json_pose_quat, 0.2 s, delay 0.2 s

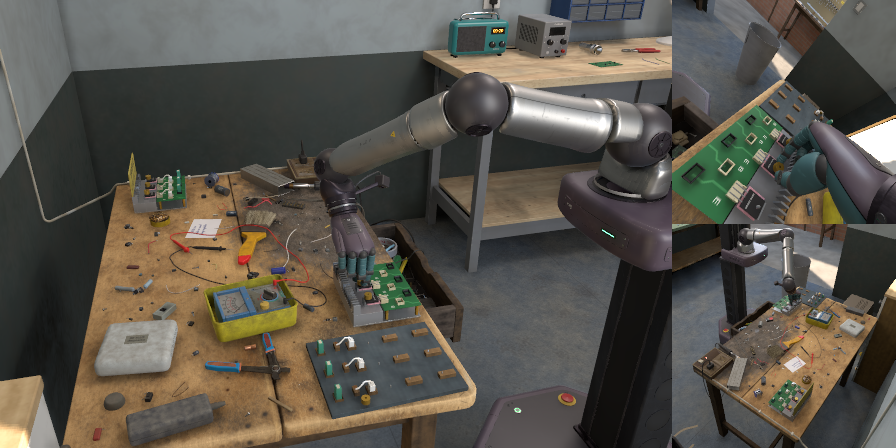R 555 -117 58, 0 0 -100, -11 99 0, 2, tips 11 34 125, 18 56 125, 7 45 70, -10 42 62, -21 41 56. Base. Camera 860 867 714, -22 -86 -46, -97 25 -1
{"arm": {"position": [0.555, -0.117, 0.058], "rotation": [0.002, 0.056, -0.998, -0.001], "gripper": 0.002, "thumb": [0.011, 0.034, 0.125], "index": [0.018, 0.056, 0.125], "middle": [0.007, 0.045, 0.070], "ring": [-0.010, 0.042, 0.062], "little": [-0.021, 0.041, 0.056]}, "base": [0.000, 0.000, 0.000]}

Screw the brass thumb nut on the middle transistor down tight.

{"arm": {"position": [0.555, -0.118, 0.058], "rotation": [0.002, 0.055, -0.998, -0.001], "thumb": [0.017, 0.032, 0.125], "index": [0.016, 0.061, 0.125], "ring": [-0.010, 0.042, 0.061], "little": [-0.021, 0.041, 0.055]}}
